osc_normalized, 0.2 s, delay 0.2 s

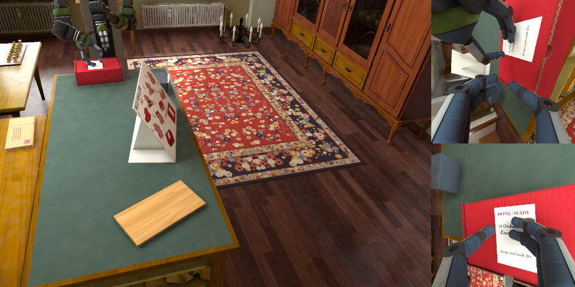R 654 -44 103, 32 41 -86, 11 -91 -39, 26, tips 0 -23 145, 12 22 147, -12 16 145. L 567 13 147, 86 10 -50, -50 -2 -86, 18, tips 0 18 146, 12 -17 147, -12 -17 146. Base. Camera 2513 91 942, -75 24 -61, 26 96 6

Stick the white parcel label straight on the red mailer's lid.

[0.000, 0.000, 0.000, 0.000, 0.000, 0.000, 0.41, 0.000, 0.000, 0.000, 0.000, 0.000, 0.000, 0.000, 0.032, 0.002, 0.000, 0.000, 0.000, 0.000, 0.000, 0.000, 0.73, 0.000, 0.000, 0.000, 0.000, 0.000, 0.000, 0.000, 0.000, 0.000, 0.000, 0.000, 0.000]
